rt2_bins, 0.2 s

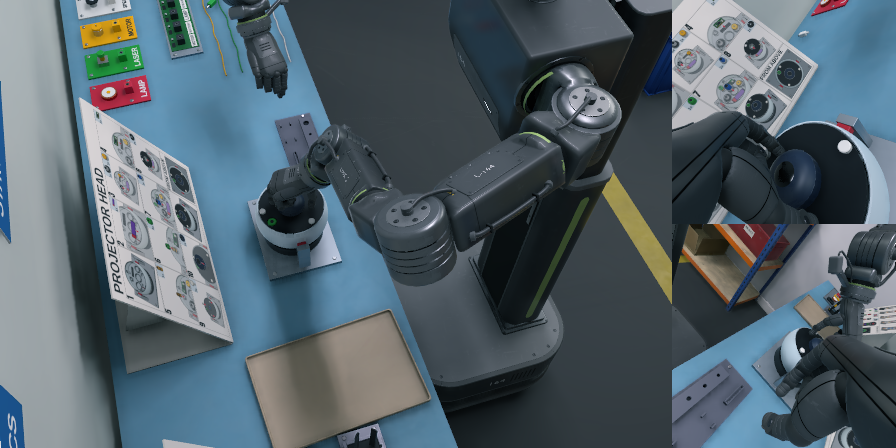R 429 -219 168, 0 0 -100, -18 98 0, 9, tips 12 24 104, 12 55 106, 5 37 62, -8 34 55, -18 33 50. L 461 9 107, -1 0 -100, -92 40 1, 40, tips 12 -3 105, 12 -75 105, 5 -37 58, -8 -33 52, -19 -33 46. Base. Camera 599 774 1202, -15 -53 -83, -96 28 0

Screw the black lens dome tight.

0 128 128 128 128 128 128 226 128 128 128 128 128 128 128 128 128 128 128 128 128 128 128 128 128 128 129 127 212 126 128 128 128 128 128 128 128 128 130 128 128 129 129 128 129 128 128 128
